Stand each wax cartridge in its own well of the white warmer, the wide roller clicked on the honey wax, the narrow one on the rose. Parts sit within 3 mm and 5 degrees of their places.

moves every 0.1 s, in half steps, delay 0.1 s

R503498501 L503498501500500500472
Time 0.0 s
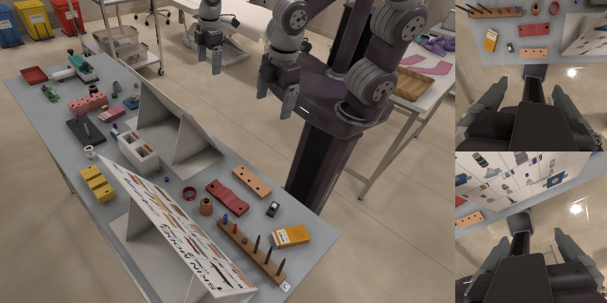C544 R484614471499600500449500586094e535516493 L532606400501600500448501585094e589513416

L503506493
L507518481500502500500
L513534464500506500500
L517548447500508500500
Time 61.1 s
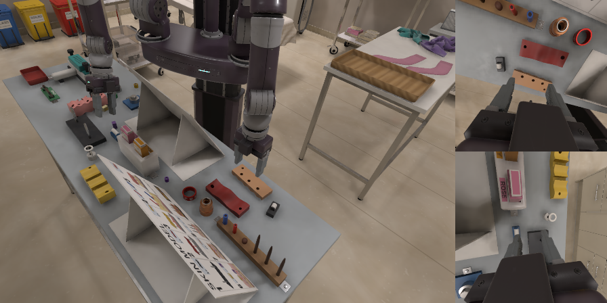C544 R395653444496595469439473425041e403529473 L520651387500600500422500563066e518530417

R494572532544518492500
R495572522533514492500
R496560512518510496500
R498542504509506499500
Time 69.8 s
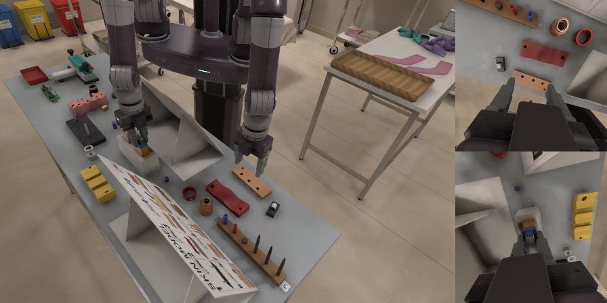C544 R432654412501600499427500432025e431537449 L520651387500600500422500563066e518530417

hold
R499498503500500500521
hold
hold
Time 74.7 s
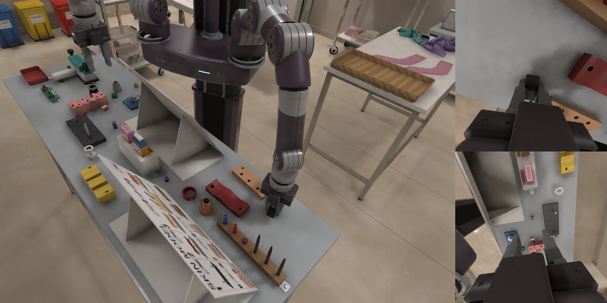C544 R396613456501600499427500432046e421506498 L542683373500600500414500551025e534563403

L478432490
L463414485500504500500
L438412486501510502500
L414416489501516502500
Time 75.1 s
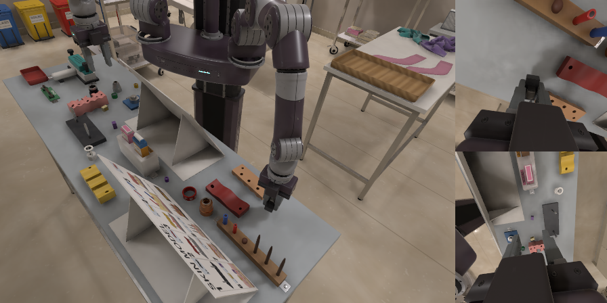C544 R396613456501600499427500432046e421506498 L537670370501600500414501551025e530552405

L395432496501520502500
L383446501501524502500
L379454501501526502500
L379456506501528502500
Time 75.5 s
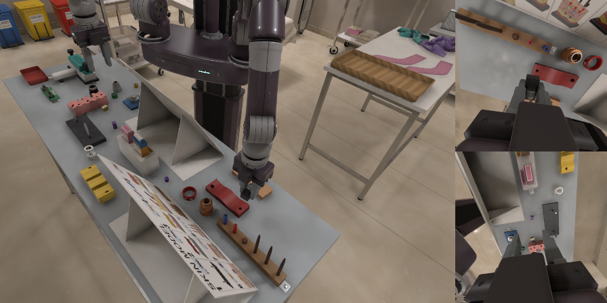C544 R396613456501600499427500432046e421506498 L517655368501600500422501563025e516541409

L380460515501532502500
L382462525501538502500
L384466540501546502500
L386470551501554502500
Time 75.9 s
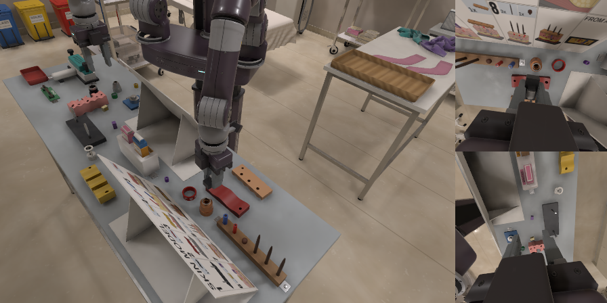C544 R396613456501600499427500432046e421506499 L491647370501600500439501580025e501536414

L388474559501558502500
L389476563501558502500
L391476564501560502500
L394476565501560502500
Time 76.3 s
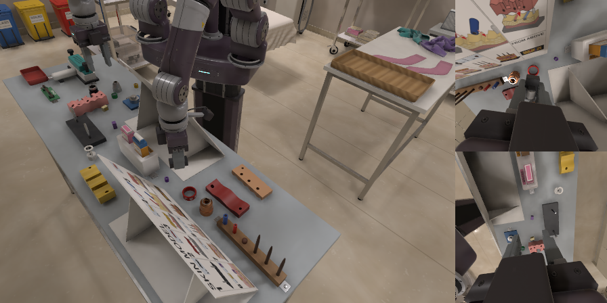C544 R396613456501600499427500432046e421506499 L467641381501600499477501597025e488531423

L391474564501560502500
L391474564501558502500
L393478567501558502500
L399484573501558502500
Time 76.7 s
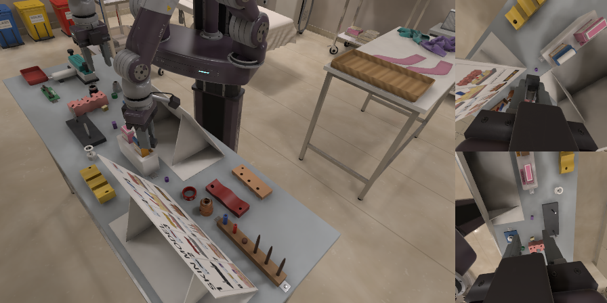C544 R396613456501600499427500432046e421506499 L444636394501600499520501598025e476530432

L407496585501554502500
L416508593501550502500
L435522593501542502500
L453532585501534502500
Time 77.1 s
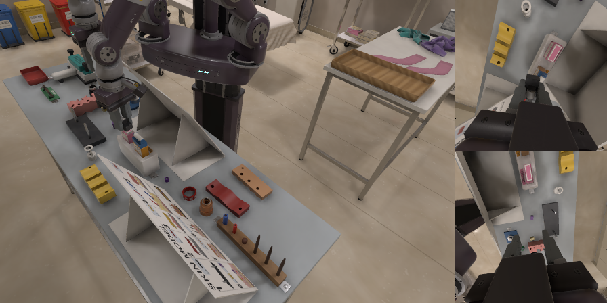C544 R396613456501600499427500432046e421506499 L423635411501600499557500583025e466532442

L475542567501524502500
R503498501 L493546546501516502500
L503540528501510502500
L506528517
